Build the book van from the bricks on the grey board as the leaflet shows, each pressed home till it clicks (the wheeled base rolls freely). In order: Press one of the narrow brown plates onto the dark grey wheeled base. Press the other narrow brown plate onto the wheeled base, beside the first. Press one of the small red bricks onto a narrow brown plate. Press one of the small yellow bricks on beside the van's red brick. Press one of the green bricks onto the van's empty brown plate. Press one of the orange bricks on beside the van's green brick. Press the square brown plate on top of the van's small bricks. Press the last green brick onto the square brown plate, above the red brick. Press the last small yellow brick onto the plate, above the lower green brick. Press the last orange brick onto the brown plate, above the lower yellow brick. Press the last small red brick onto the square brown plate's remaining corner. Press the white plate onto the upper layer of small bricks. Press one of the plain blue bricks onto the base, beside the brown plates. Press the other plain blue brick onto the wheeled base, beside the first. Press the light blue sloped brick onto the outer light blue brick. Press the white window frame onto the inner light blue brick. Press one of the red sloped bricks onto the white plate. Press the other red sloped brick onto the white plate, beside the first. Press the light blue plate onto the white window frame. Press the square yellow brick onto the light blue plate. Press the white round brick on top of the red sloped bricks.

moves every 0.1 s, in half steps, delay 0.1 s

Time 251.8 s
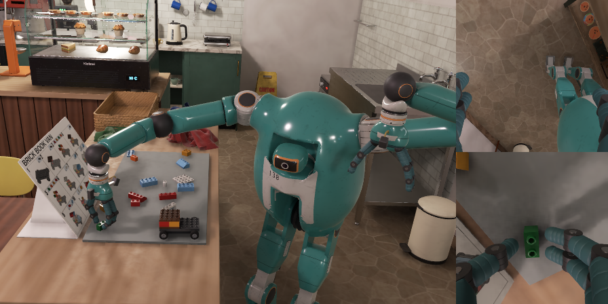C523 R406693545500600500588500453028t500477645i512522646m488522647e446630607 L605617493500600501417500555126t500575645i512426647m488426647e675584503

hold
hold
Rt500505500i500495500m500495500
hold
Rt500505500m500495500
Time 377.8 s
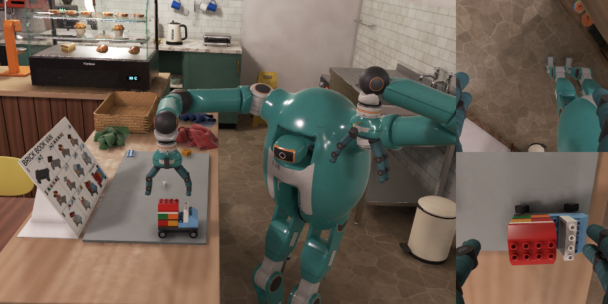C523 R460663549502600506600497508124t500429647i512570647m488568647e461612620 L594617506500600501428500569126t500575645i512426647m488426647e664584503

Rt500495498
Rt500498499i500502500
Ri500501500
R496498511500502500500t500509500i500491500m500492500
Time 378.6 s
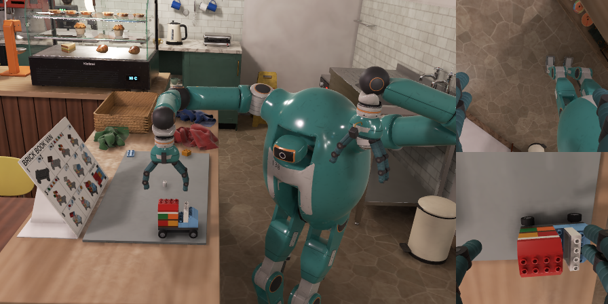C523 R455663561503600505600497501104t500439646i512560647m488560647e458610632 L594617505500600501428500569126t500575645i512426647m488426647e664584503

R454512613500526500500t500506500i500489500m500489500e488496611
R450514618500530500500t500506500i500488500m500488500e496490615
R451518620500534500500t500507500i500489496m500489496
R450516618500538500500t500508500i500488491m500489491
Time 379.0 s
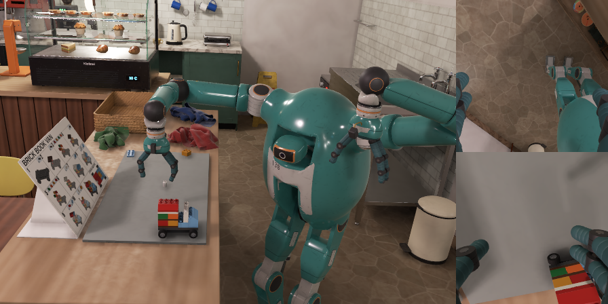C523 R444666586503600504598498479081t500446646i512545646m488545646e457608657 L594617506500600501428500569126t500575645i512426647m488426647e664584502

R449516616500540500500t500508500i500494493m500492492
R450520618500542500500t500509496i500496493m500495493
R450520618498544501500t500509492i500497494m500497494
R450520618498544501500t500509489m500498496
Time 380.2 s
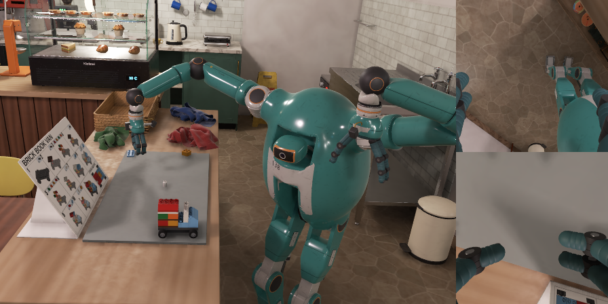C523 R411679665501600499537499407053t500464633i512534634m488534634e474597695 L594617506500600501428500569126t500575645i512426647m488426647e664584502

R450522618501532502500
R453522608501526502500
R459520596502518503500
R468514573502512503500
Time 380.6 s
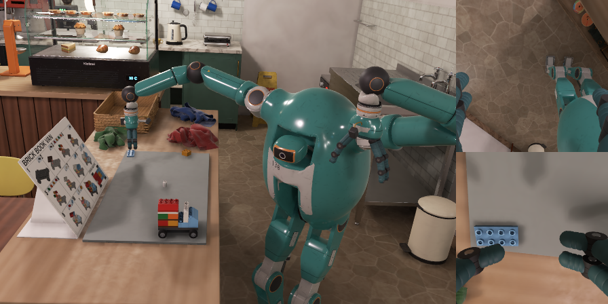C523 R401683689500600499518499402053t500464633i512534634m488534634e472603694 L594617506500600501428500569126t500575645i512426647m488426647e664584502

R478508550501508502500e486522486 Le499500498
R488504530
hold
R501504502502500499500
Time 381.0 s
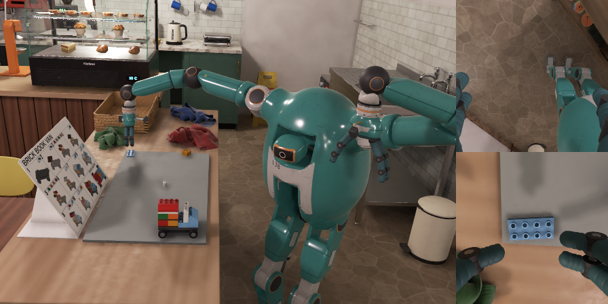C523 R398684696500600499515499401053t500464633i512534634m488534634e470606692 L594617506500600501428500569126t500575645i512426647m488426647e664584502

hold
R499500498
hold
R499514498
R503536498
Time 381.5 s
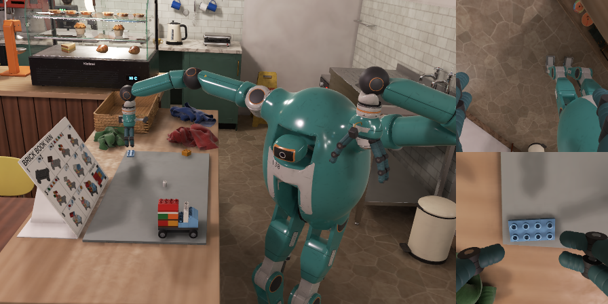C523 R398685696500600500514500401053t500464633i512534634m488534634e469607692 L594617506500600501428500569126t500575645i512426647m488426647e664584502

R503550498500502500500
R502546499
R500536500
R500522500
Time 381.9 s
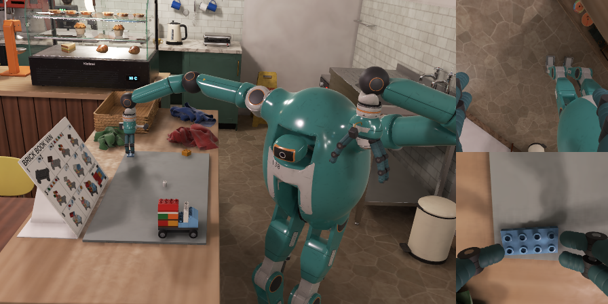C523 R398695696500600500514500401053t500464633i512534634m488534634e468612691 L594617506500600501428500569126t500575645i512426647m488426647e664584502

R500512500
hold
hold
Rt500499502
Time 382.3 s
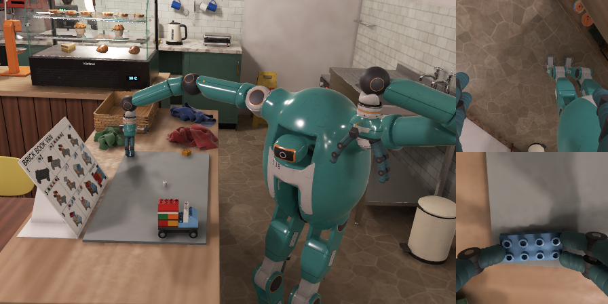C523 R398696696500600501513501401052t500465632i512535634m488535634e468612691 L594617505500600501428500569126t500575645i512426647m488426647e664584502

hold
R500506497t500508498i500492497
R500504497t500501500i500499500m500499500
R502502499t500502500i500497500m500497500
R502500499t500504499i500496499m500495499
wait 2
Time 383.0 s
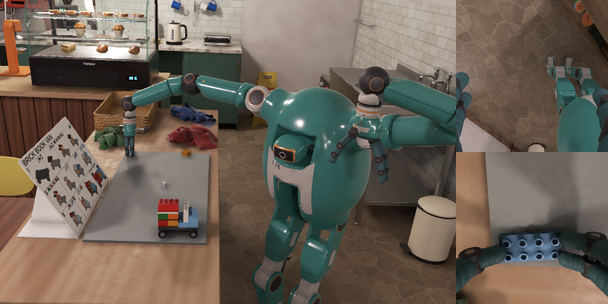C523 R398696696500600500514500401051t500466632i512534634m488534634e468612691 L594617506500600501428500569126t500575645i512426647m488426647e664584502

R502496499t500505499
R502488496
R507478487i500496499
R517472469
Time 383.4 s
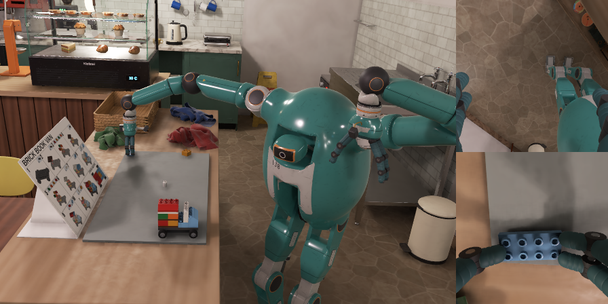C523 R399693694500600500514500401050t500466632i512534634m488533634e469610692 L594617506500600501428500569126t500575645i512426647m488426647e664584502

R530468444
R541468419
R549468403
R553468392
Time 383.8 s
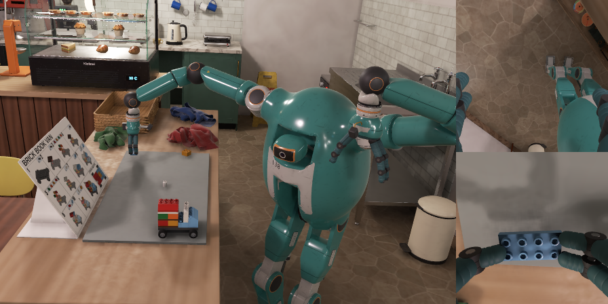C523 R407686678499600501514501401050t500466632i512534634m488533634e474599696 L594617506500600501428500569126t500575645i512426647m488426647e664584502

R556470387497502500500
R558472386
R556472387499502498500
R556474387
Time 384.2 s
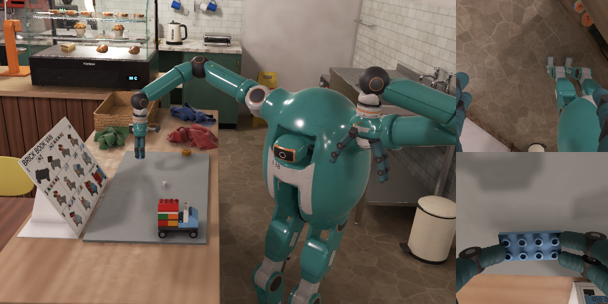C523 R419680653499600500512500401050t500466632i512534634m488533634e475595696 L594617506500600501428500569126t500575645i512426647m488426647e664584502

R558474386499502498500
R558474389
R558476389500502500500e470514462
R556478387500504500500e466522453
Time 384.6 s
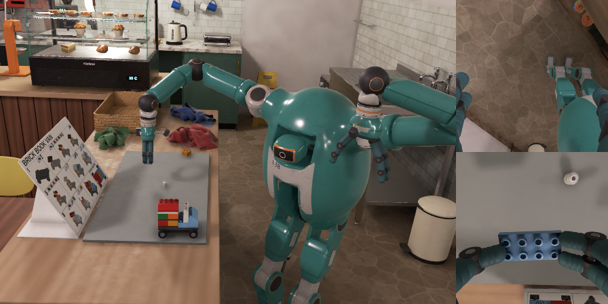C523 R432674629499600500511500401050t500466632i512534634m488533634e470598690 L594617506500600501428500569126t500575645i512426647m488426647e664584502

R556478387e463526443
R558480389
R556478387498502501500
R556482387
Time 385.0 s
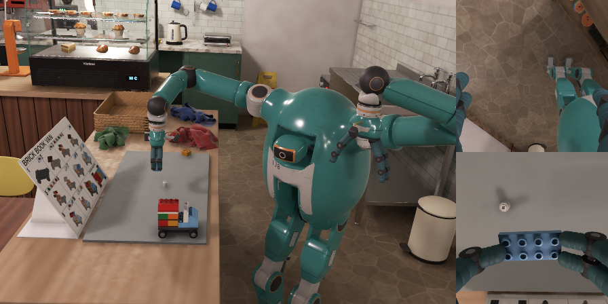C523 R445670603498600500509500400050t500466632i512534634m488533634e462604676 L594617506500600501428500569126t500575645i512426647m488426647e664584502

R556482387500502500500
R556482387
R556484387500502500500
R556486387498502501500e494510385
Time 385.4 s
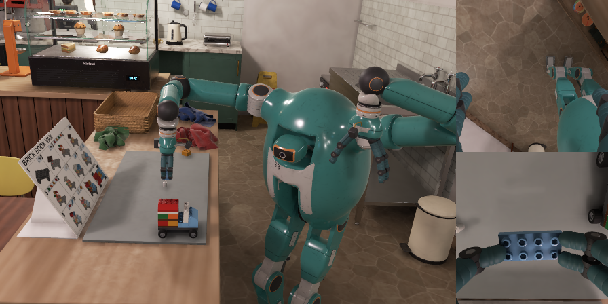C523 R457666578498600500507501400050t500466632i512534634m488533634e457609652 L594617506500600501428500569126t500575645i512426647m488426647e664584502

R556490387e503504384
R556492390
R550498402
R540504418498502501500
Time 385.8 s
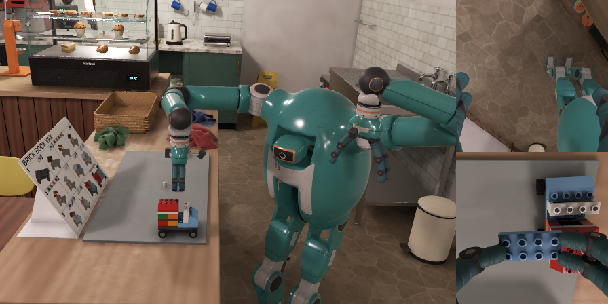C523 R469664554498600500507500400050t500466632i512534634m488533634e459611627 L594617505500600501428500569126t500575645i512426647m488426647e664584502

R527512443
R517516466
R507512487
hold
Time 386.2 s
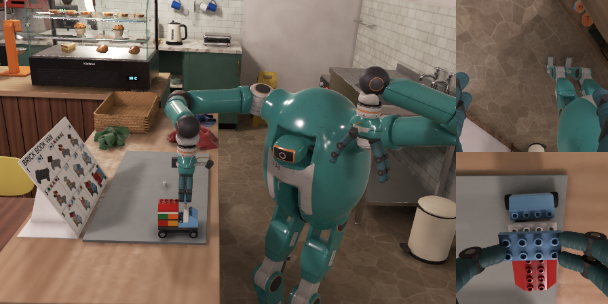C523 R473667545497600500506500400050t500466632i512534634m488533634e462613619 L594617505500600501428500569126t500575645i512426647m488426647e664584502

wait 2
R500500500
hold
R500498500
hold
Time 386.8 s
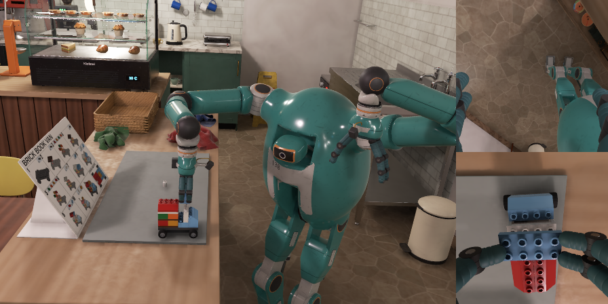C523 R473667545497600499506500400050t500466632i512534634m488533634e462613619 L594617506500600501428500569126t500575645i512426647m488426647e664584502

hold
hold
R496514498503498500500
R495526497506498501500
R498528497
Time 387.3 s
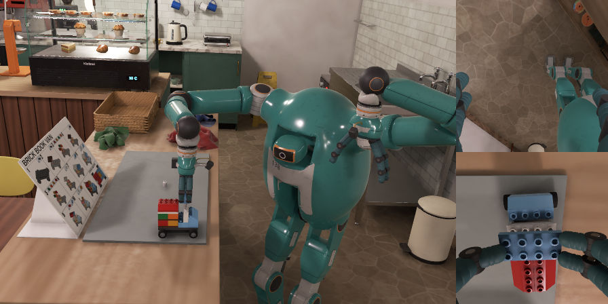C523 R473668545497600501507501400050t500466632i512534634m488533634e462614618 L594617506500600501428500569126t500575645i512426647m488426647e664584502

R499520498
R497514500
R497510500
hold
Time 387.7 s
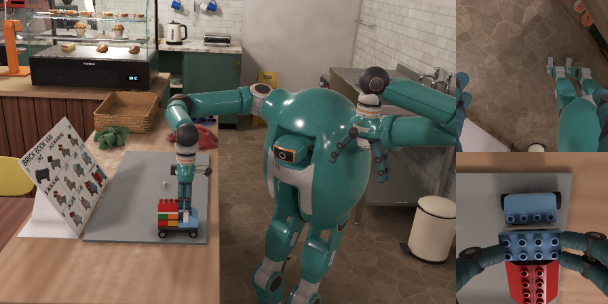C523 R472673545497600502507502400050t500466632i512534634m488533634e462616617 L594617506500600501428500569126t500575645i512426647m488426647e664584502

hold
hold
R503502500498500504500
R503506500497500510500
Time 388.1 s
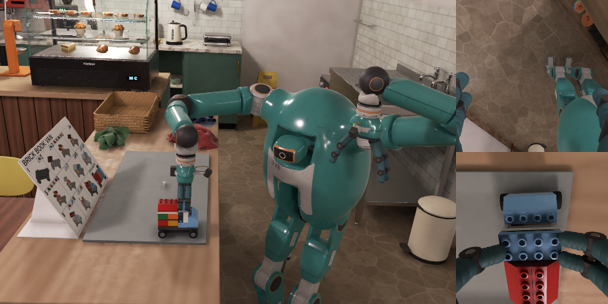C523 R472673545496600502507502400050t500466632i512534634m488533634e462616617 L594617506500600501428500569126t500575645i512426647m488426647e664584502

R503512500498500517500
R504518499499500521500
R504522499500500520500
R503522500500500516500
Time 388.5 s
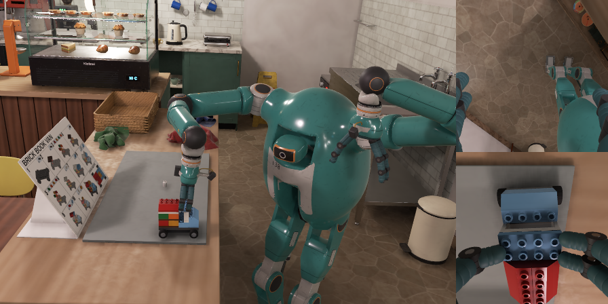C523 R473674545483599500507501400050t500466631i512533633m488533634e463615616 L594617506500600501428500569126t500575645i512426647m488426647e664584502

R501524502
hold
hold
R498510501t500504501i500497501m500499500e500496497
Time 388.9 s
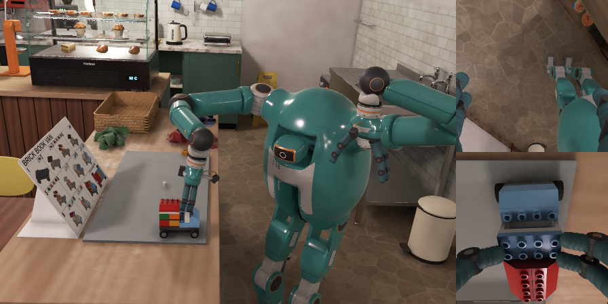C523 R473674545478598499507501400050t500466630i512534632m488531633e463615616 L594617506500600501428500569126t500575645i512426647m488426647e664584502

R498500501501500502500t500501500i500499500
R497496500t500499500i500501501m500501501
R498490501501500502500t500498502i500502503m500502503
R500472500t500496505i500503505m500504506
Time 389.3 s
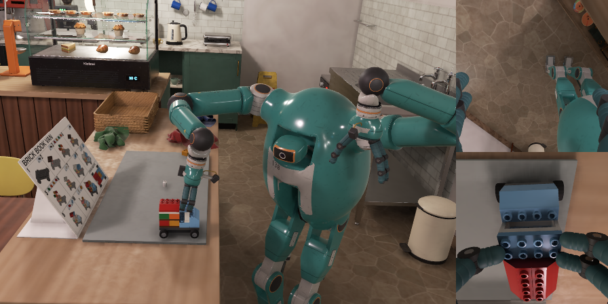C523 R473674545478598500507501400050t500465631i512534632m488531633e463614616 L594617505500600501428500569126t500575645i512426647m488426647e664585502

R500458500t500496507i500505507m500505506
R500468500i500504506m500505504
R500486500t500499503
R499494498i500500501
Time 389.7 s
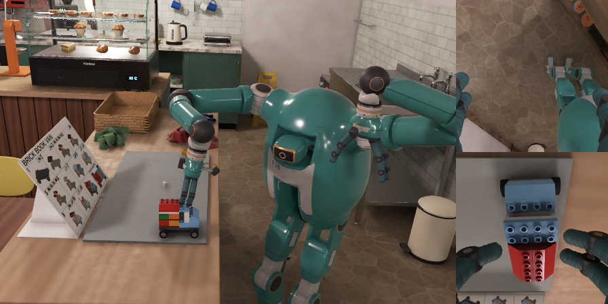C523 R473667545478598500507502400061t500461638i512540640m488538640e463610616 L594617506500600501428500569126t500575645i512426647m488426647e664584502

Rm500501500
Rm500501500
Rt500499501
hold
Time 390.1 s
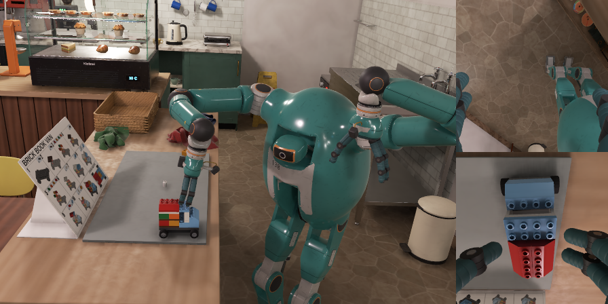C523 R473666545478598500507502400063t500460640i512540640m488539640e463610616 L594617506500600501428500569126t500575645i512426647m488426647e664584502

hold
hold
R500504500
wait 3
Rt500498501i500501501m500502501
Rt500490505i500509505m500510505
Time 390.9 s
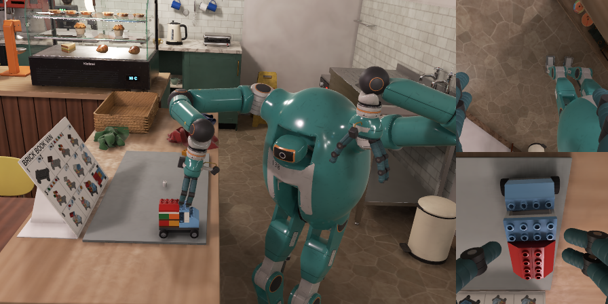C523 R473667545478598500507502400064t500459640i512540641m488539641e463610616 L594617506500600501428500569126t500575645i512426647m488426647e664584502

Rt500478507i500517507m500522507
Rt500472505i500524506m500529505
Rt500478501i500521502m500519502
Rt500488499m500512499
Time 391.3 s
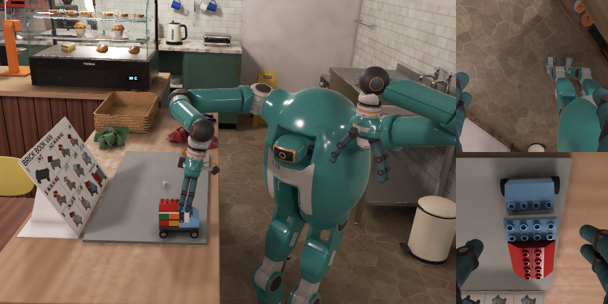C523 R473667545478598500507502400120t500430647i512566648m488569647e463610616 L594617506500600501428500569126t500575645i512426647m488426647e664584502

Rt500494499i500508499m500505499
Rt500497499
Rt500499500m500502500
R500492510t500509500i500491500m500492500
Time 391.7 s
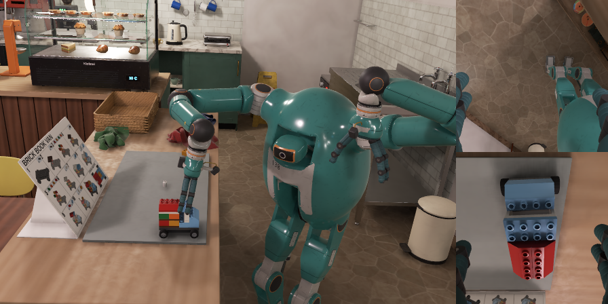C523 R473667545478598500507502400126t500424646i512574647m488574647e463610616 L594617506500600501428500569126t500575645i512426647m488426647e664584502

R498482527500502500500t500512500i500488500m500488500
R495478552499504498500t500511499i500490499m500489499
R492484580500506497500t500508499i500490499m500490499
R490492604502508496500t500507500i500489500m500489500
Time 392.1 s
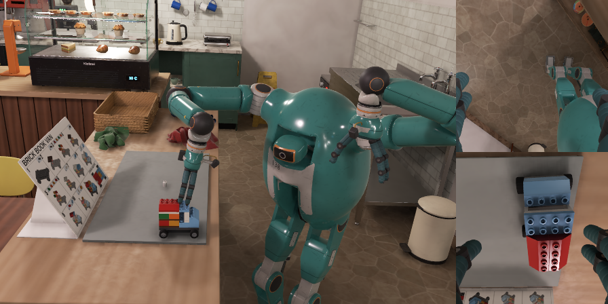C523 R472663556478598500504501400104t500438646i512560647m488559646e460608626 L594617505500600501428500569126t500575645i512426647m488426647e664584502

R490500620501510494500t500506500i500488500m500488500
R490504627501514494500t500506500i500488500m500487500
R492508629501516494500t500507500i500488500m500488500e502478628
R490510627499516493500t500508500i500488500m500488500
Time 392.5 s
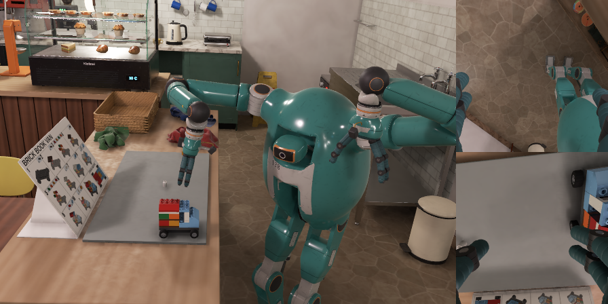C523 R470663583482598502494501400082t500446646i512545647m488544646e457605653 L594617506500600501428500569126t500575645i512426647m488426647e664584502

R489512625499518493500t500508500i500488500m500488500
R490516627501518492500t500509500i500489500m500489500
R490514627499518493500t500509500i500495500m500495500
R490514627499520493500t500509500i500496500m500496500
